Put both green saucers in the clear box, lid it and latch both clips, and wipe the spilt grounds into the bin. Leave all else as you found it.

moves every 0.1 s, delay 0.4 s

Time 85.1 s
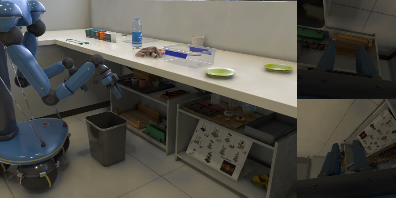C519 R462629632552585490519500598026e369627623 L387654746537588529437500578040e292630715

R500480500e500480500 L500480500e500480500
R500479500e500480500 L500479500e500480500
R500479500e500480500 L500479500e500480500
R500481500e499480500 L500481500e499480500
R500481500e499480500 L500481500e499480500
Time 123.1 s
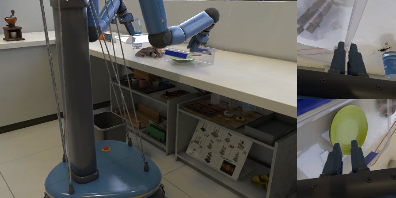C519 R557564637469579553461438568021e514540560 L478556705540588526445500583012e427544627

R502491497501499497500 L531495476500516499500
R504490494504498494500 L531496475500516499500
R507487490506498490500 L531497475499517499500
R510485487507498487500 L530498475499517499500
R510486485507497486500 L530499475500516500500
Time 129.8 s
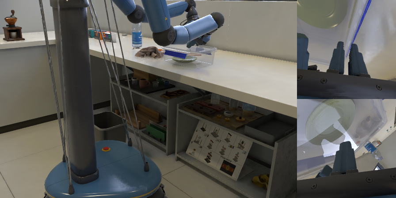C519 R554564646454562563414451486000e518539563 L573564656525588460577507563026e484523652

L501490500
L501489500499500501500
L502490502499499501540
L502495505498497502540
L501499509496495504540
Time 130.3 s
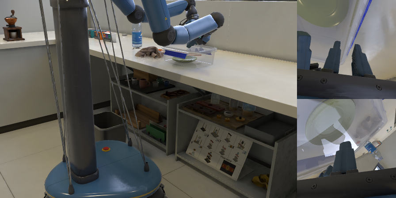C519 R554564646454562563414451486000e518539563 L572561656525588460577507563026e484523652

L501499513493492506540
L501498516491489507540
L500499516491488507540
L499500516491488508531
L499501514490488508500
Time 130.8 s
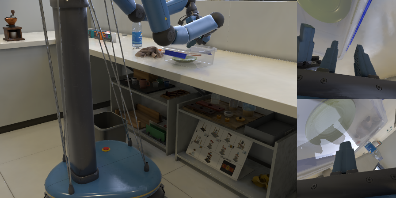C519 R554564646454562563414451486000e518539563 L572557659524587456571515569048e486521655

L499502513490488508500
L499504512491488508500
L498505511491488507500
L497505510491488507500
L498505510490488508500
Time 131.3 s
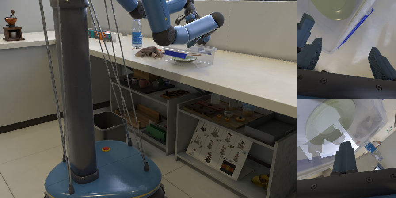C519 R554564646454562563414451486000e518539563 L570557667523581446550538578094e487517662

L498505510490488508500
L498505509491488508500
L498505510491488508500
L499504510491489508500
L499504511491488508500
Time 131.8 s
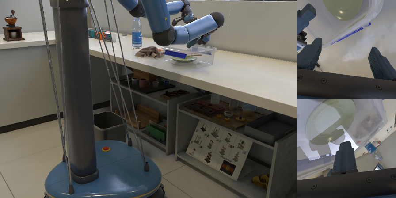C519 R554564646454562563414451486000e518539563 L568559672526574437524558578094e486516667

L499504511491488507500
L499504511490488507500
R499515500 L500503512490488508500
L500503512491488508500
L500503512491488508500
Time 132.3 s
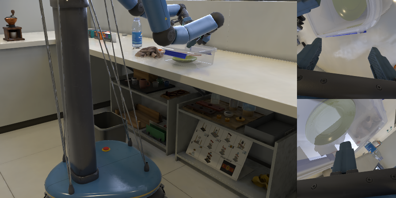C519 R554564646454562563414451486000e518539563 L566560677531566432498572569094e484514671

L499504512491488508500
L499504512491488507500
L499505511490489507500
L499505509491490507500
L500503508494492505500
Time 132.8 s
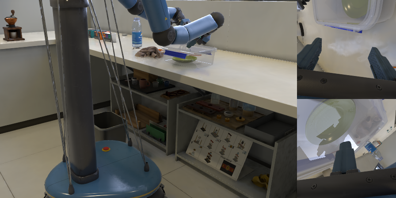C519 R554564646454562563414451486000e518539563 L565561683538559428472581551094e483513676

L501504503497495503500
L503507496
L506511488
L510515480
L511518475
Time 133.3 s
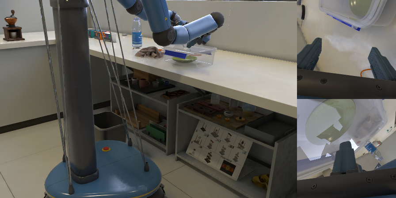C519 R554564646454563563414451486000e518539563 L563562687544553428456583534094e480513678

L510517475
L510512477
L508506479
L507502484
L505502489
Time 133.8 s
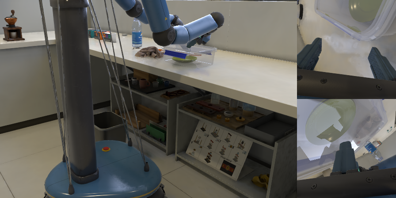C519 R554564646454562563414451486000e518539563 L567569676544553428456583534094e481517672

L504501494
L503501497
L502502500
hold
hold
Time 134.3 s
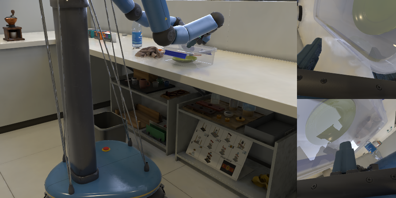C519 R554564646454562563414451486000e518539563 L570570667544553428456583534094e480521666

hold
hold
L503503502
L504504502
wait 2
L502501501499500501500
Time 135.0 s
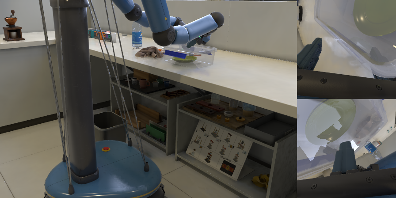C519 R554564646454562563414451486000e518539563 L570571667544553428456583534094e480520666

hold
L502501502
L502500502500500500500
L502498501
L503496502
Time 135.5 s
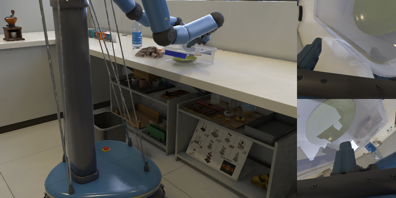C519 R554564646454562563414451486000e518539563 L570571667544553427455583533094e481519667

L504496503
L506497505
L508496506
L510493507
L510490507
